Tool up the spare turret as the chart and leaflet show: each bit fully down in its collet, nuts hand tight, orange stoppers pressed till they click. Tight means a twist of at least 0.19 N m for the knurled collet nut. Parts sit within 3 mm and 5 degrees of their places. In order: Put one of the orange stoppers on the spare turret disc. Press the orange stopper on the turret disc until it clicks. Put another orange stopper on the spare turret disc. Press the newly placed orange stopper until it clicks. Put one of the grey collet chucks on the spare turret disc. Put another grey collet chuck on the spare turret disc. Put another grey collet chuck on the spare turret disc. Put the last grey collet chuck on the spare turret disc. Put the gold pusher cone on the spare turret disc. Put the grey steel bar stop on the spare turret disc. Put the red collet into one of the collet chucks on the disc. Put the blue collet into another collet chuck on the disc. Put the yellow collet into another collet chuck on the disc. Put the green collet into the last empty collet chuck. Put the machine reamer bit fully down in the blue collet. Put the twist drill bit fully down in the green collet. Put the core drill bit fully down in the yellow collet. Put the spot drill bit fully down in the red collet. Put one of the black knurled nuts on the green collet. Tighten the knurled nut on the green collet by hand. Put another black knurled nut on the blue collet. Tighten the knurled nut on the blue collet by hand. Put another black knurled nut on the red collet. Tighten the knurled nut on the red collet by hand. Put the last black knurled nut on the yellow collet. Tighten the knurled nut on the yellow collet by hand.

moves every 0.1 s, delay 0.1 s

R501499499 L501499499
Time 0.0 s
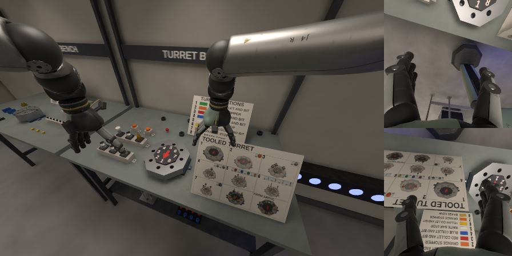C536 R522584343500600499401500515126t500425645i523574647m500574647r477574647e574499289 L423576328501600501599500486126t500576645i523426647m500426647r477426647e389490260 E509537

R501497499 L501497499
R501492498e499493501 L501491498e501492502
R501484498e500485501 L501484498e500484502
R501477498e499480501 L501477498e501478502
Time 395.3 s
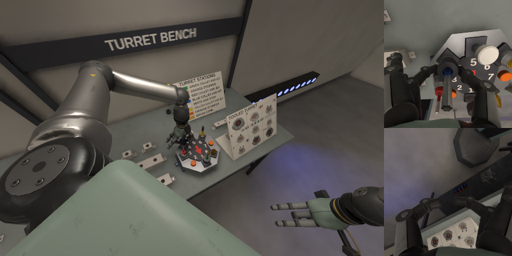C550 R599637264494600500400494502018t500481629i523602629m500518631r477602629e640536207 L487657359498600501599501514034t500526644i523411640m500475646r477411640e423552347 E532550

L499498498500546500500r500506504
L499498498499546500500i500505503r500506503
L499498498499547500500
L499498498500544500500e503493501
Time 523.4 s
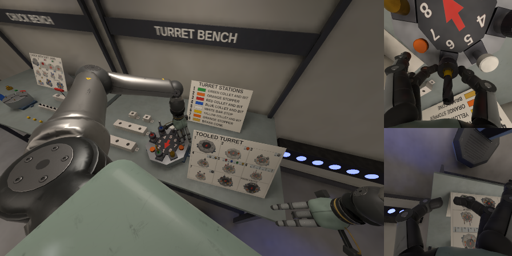C550 R599637264494600500400494502018t500481629i523602629m500517631r477602629e640536207 L482656373501600501448499585037t500528645i523421645m500474647r477423645e420555346 E532550

Lt500500499
Lt500502500m500498500
Lt500505500i500492496m500495500r500492496
Lt500506500i500486492m500495500r500486492
Lt500504500i500483489m500497500r500483490
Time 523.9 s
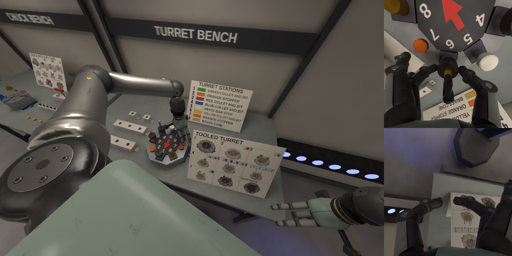C550 R599637264494600500400494502018t500481629i523602629m500518631r477602629e640536207 L482656373500600501449499586044t500531645i523417643m500470647r477419644e420554346 E532550

L500496499t500501500i500485489r500487491
L500481499i500489492r500489491
L500464499i500493495r500492494e496483499
L499451499e495471498
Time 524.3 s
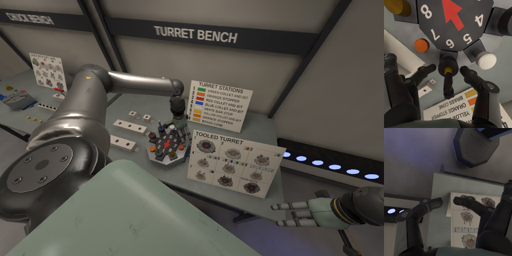C550 R599637264494600500400494502018t500481629i523602629m500517631r477602629e640536207 L482651373500600501449499586048t500534645i523399631m500468647r477402633e419551346 E532550

L496447498i500499499r500497498e494462496
L481460493e483469490
L466477488e471486484
L466501488i500498498e471501485
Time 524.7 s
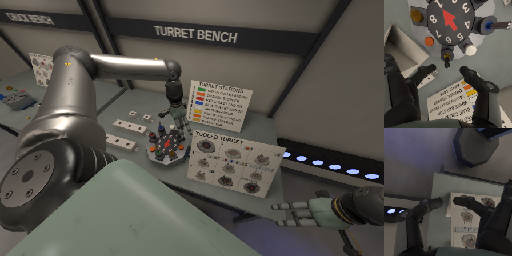C550 R599636264493600500400493502018t500481629i523602629m500517631r477602629e639535207 L479633372501600502449499586048t500534645i523399631m500468647r477397629e414540343 E532550

L475515491
L486514495
hold
hold
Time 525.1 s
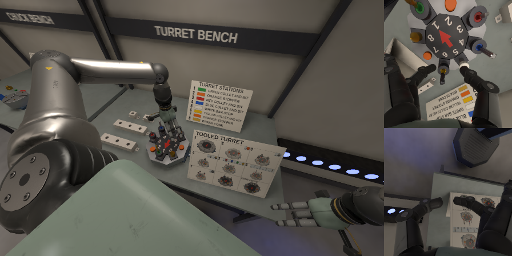C550 R599636264494600500400494502018t500481629i523602629m500518631r477602629e640536207 L468636368501600501449499586048t500534645i523399631m500468647r477397629e406542338 E532550

hold
hold
hold
L497485498
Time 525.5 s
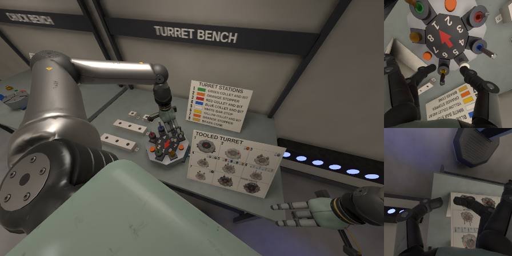C550 R599637264494600500400494502018t500481629i523602629m500517631r477602629e640536207 L468636368500600501449499586048t500534645i523399631m500468647r477397629e405542338 E532550

L495471497
L494461496e492487493
L493457495e493479492
L492458495e496472491
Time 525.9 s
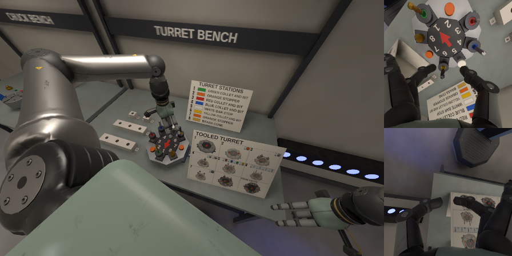C550 R599637264494600500400494502018t500481629i523602629m500517631r477602629e640536207 L466626367501600501449499586048t500534645i523399631m500468647r477397629e402539335 E532550

L492460495e498468490
L493464496e498468489
L494469496e500472490
L496480497e501482494
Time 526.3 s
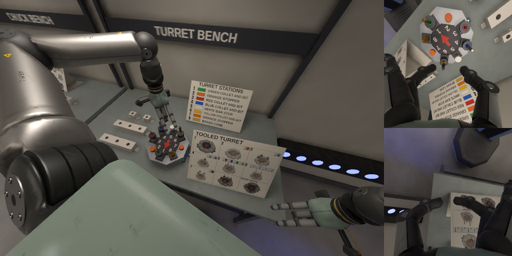C550 R599637264494600500400494502018t500481629i523602629m500517631r477602629e640536207 L463607366501600501449499586048t500534645i523399631m500468647r477397629e399524329 E532550

Le502491498
hold
hold
hold
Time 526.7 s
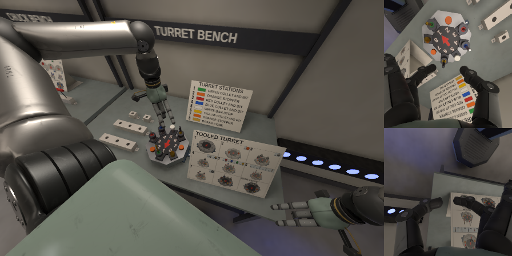C550 R599636264494600500400494502018t500481629i523602629m500517631r477602629e640536207 L462604365501600501449499586048t500534645i523399631m500468647r477397629e400522328 E532550

hold
hold
L500498498
hold
hold
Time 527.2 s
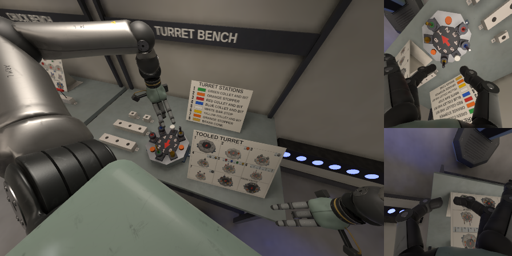C550 R599636264494600500400494502018t500481629i523602629m500517631r477602629e640536207 L462604365500600501449499586048t500534645i523399631m500468647r477397629e400522328 E532550

L500500499
hold
hold
hold
hold
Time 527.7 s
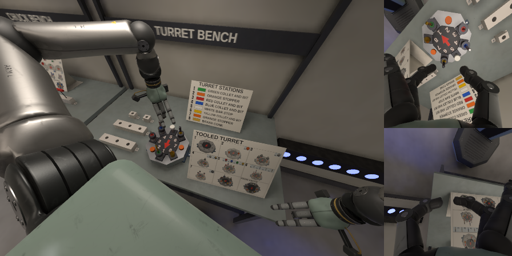C550 R599636264494600500400494502018t500481629i523602629m500517631r477602629e640536207 L463604365500600501449499586048t500534645i523399631m500468647r477397629e400522328 E532550

hold
hold
hold
hold
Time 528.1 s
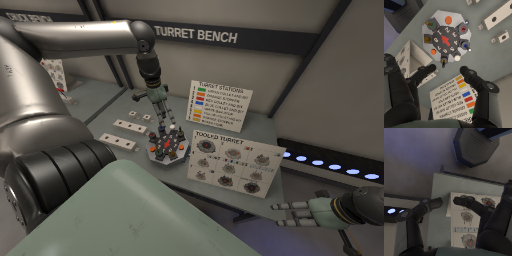C550 R599636264494600500400494502018t500481629i523602629m500517631r477602629e640536207 L463604365500600501449499586048t500534645i523399631m500468647r477397629e400522328 E532550

hold
hold
hold
hold
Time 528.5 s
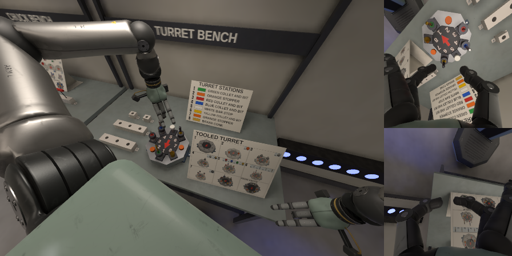C550 R599636264494600500400494502018t500481629i523602629m500517631r477602629e640536207 L463604365500600501449499586048t500534645i523399631m500468647r477397629e400522328 E532550

done
